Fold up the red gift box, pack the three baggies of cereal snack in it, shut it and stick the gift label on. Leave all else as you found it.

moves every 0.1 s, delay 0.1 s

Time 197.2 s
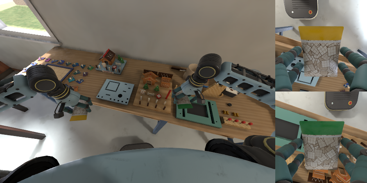C556 R562609313501600500400500491074t519456631i519547631m481546631r481455631e621558268 L427609299500600501400500491074t519545631i519454631m481454631r481545631e373552244 E495556

B498468490
B498465488
B498461487
B498457486
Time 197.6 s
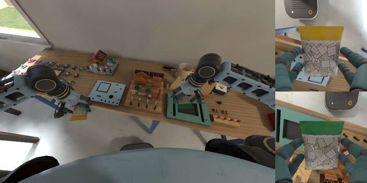C556 R562609313501600500400501491074t519456631i519547631m481546631r481455631e620559268 L427609299500600500400500491074t519545631i519454631m481454631r481545631e372552243 E495556

B497453485
R502500499 B497450484
B497447483
B497445483
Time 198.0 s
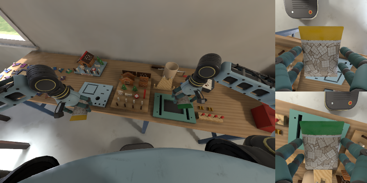C556 R562609313501600500400500491074t519456631i519547631m481546631r481455631e619559268 L427609299500600500400500491074t519545631i519454631m481454631r481545631e371552243 E495556

B497442482
B497440480
B497437479
B496435479
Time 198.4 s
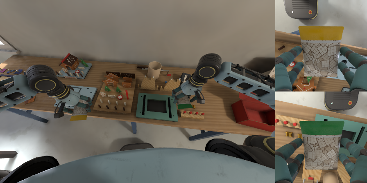C556 R562609313501600500400500491074t519456631i519547631m481546631r481455631e619559268 L427609299500600500400500491074t519545631i519454631m481454631r481545631e370552243 E495556

B496434479
B496433479
B496432478
B496431478
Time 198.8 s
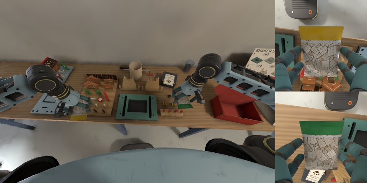C556 R562609313500600500400500491074t519456631i519547631m481546631r481455631e618559268 L427609299500600500400500491074t519545631i519454631m481454631r481545631e370552243 E495556

B496430478
B495430478
B495430477
B496430477
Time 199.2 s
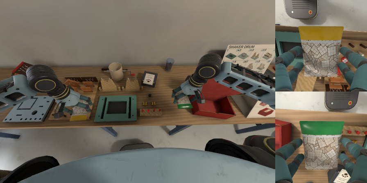C556 R562609313500600500400500491074t519456631i519547631m481546631r481455631e618559268 L427609299500600500400500491074t519545631i519454631m481454631r481545631e369552242 E495556

B496431478
B496432478
B496434479
B496435479
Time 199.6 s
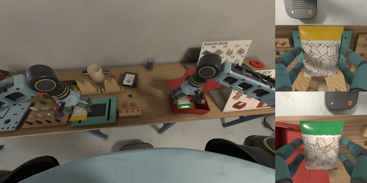C556 R562609313500600500400500491074t519456631i519547631m481546631r481455631e618559268 L427609299500600500400500491074t519545631i519454631m481454631r481545631e369552243 E495556

B496437480
B497439480
B497441481
B497443482
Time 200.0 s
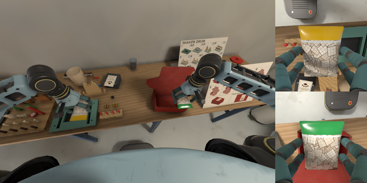C556 R562609313500600500400500491074t519456631i519547631m481546631r481455631e618559268 L427609299500600500400500491074t519545631i519454631m481454631r481545631e370552243 E495556

B497446483
B497449483
B497452484
B498456486
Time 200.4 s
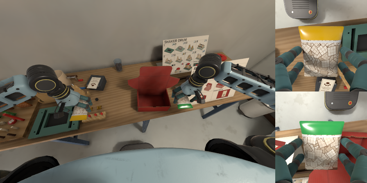C556 R561609313500600500400500491074t519456631i519547631m481546631r481455631e619559268 L427609299500600500400500491074t519545631i519454631m481454631r481545631e370552243 E495556

B498460487
B498463488
B498467490
B499471491
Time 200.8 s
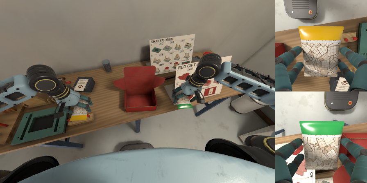C556 R561609313500600500400500491074t519456631i519547631m481546631r481455631e620559268 L427609299500600500400500491074t519545631i519454631m481454631r481545631e371552243 E495556

B499475492
B499479493
B499483495
B500488496
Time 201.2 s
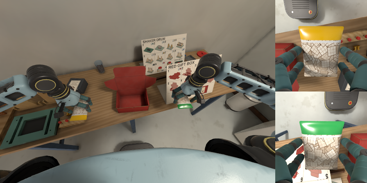C556 R561609313500600500400500491074t519456631i519547631m481546631r481455631e621559268 L427609299500600500400500491074t519545631i519454631m481454631r481545631e372552244 E495556

B500493498
hold
hold
hold
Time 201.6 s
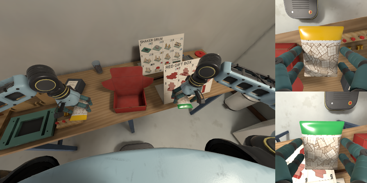C556 R561609313500600500400500491074t519456631i519547631m481546631r481455631e622559267 L427609299500600500400500491074t519545631i519454631m481454631r481545631e373552244 E495556

hold
hold
hold
L508502503
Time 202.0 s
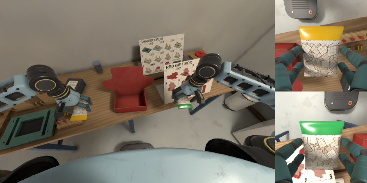C556 R562609313500600500400500491074t519456631i519547631m481546631r481455631e622559268 L427609299500600500400500491074t519545631i519454631m481454631r481545631e374552244 E495556

L517505508
L530510515
L542514522
L551517526
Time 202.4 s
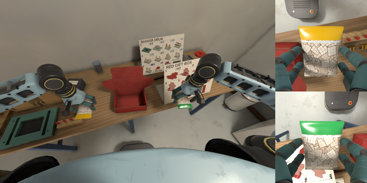C556 R562609314501600500400500491074t519456631i519547631m481546631r481455631e623559268 L433611302500600500400500491074t519545631i519454631m481454631r481545631e375553250 E495556

L556519528500499500500
L558519529
L559519529e542514556
L560519529
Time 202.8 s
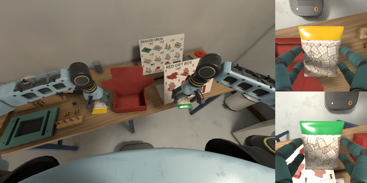C556 R562609313500600500400500491074t519456631i519547631m481546631r481455631e622559267 L450617312499600499400499490074t519545631i519454631m481454631r481545631e384559269 E495556

L559520530
L559520530
L558520530
L556522528501499499500
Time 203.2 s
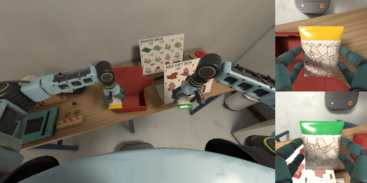C556 R562609313500600500400500491074t519456631i519547631m481546631r481455631e622559267 L468623322499600499400499490074t519545631i519454631m481454631r481545631e399563285 E495556

L551526526
L539533522
L527540516
L515546510e524517503
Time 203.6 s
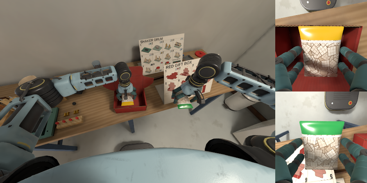C556 R561609313500600500400500491074t519456631i519547631m481546631r481455631e622558267 L483632330499600499401499489074t519545631i519454631m481454631r481545631e416568293 E495556

L507550505
L502550502
L500548500
L499540500
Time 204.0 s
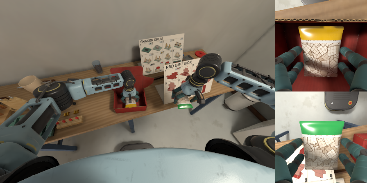C556 R561609313500600500400500491074t519456631i519547631m481546631r481455631e622558267 L487648332500600499401499489074t519545631i519454631m481454631r481545631e423574294 E495556

L498531499
L498519499
hold
hold
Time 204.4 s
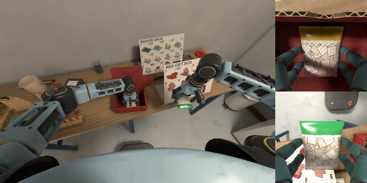C556 R561609313500600500400500491074t519456631i519547631m481546631r481455631e622558267 L487657332500600500401500489074t519545631i519454631m481454631r481545631e426579292 E495556

L499501499
hold
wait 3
L498500499
L497500499
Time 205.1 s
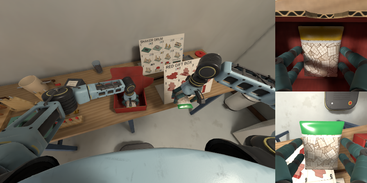C556 R561609313500600500400500491074t519456631i519547631m481546631r481455631e622558267 L487658332500600500401500489074t519545631i519454631m481454631r481545631e426579292 E495556

hold
hold
L498500499
hold
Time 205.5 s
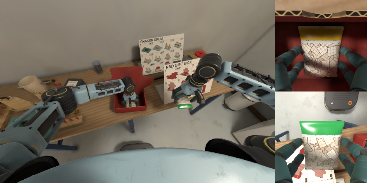C556 R561609313500600500400500491074t519456631i519547631m481546631r481455631e622558267 L486658332500600500401500489074t519545631i519454631m481454631r481545631e425579292 E495556

hold
Lt500495501i500507500m500508501r500492501
Lt500498500i500503500m500503500r500497500
Lt500501500i500499500m500499500r500501500
Lt500503500i500497500m500497500r500503500
Lt500505500i500496500m500496500r500505500
Lt500512500i500489500m500490500r500511500
Lt500509500i500492500m500492500r500509500
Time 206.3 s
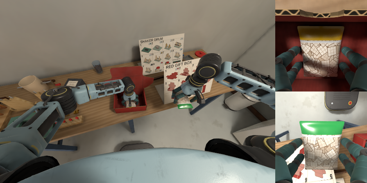C556 R561609313500600500400500491074t519456631i519547631m481546631r481455631e622558267 L486658332500600500401500489083t519549631i519450631m481450631r481549631e425579292 E495556

Lt500505500i500496500m500495500
hold
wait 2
L499492499
L499482498
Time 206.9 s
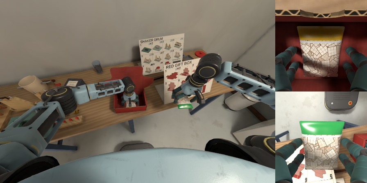C556 R561609313500600500400500491074t519456631i519547631m481546631r481455631e622558267 L486658332500600500401500489096t518556631i519444631m481444631r481556631e425579292 E495556

L499467497
L499453497
R492501500 L497442496e486474506
R482504503 L495436494
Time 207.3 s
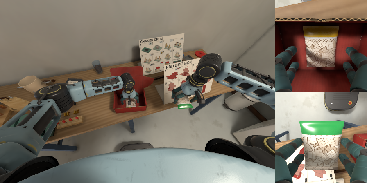C556 R561609313500600500400500491074t519456631i519547631m481546631r481455631e622558267 L486647332500600500401500489096t518556631i519444631m481444631r481556631e423576293 E495556

R467508507 L482441488500501500500
R454511510 L467451481
R443514512 L453463474
R436516513501499500500 L445471470
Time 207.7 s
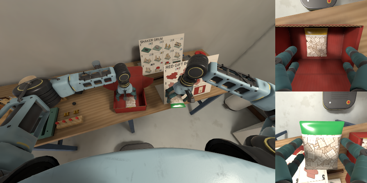C556 R551612316500600499400500491074t519456631i519547631m481546631r481455631e617564275 L480630328500600501401500490096t518556631i519444631m481444631r481556631e414568293 E495556

R433517514 L441475468
R432517514 L440477467
R432517514 L440478467e450482458
R433517514 L440479467499501501500
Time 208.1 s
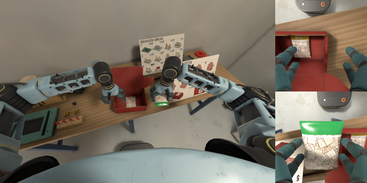C556 R531617321501600499400501491074t519456631i519547631m481546631r481455631e602575290 L463621319501600501400501490096t518556631i519444631m481444631r481556631e397564283 E495556

R433517514501499501500 L440478467
R433517514 L441478467
R433518514 L442479468
R434518515 L444480469
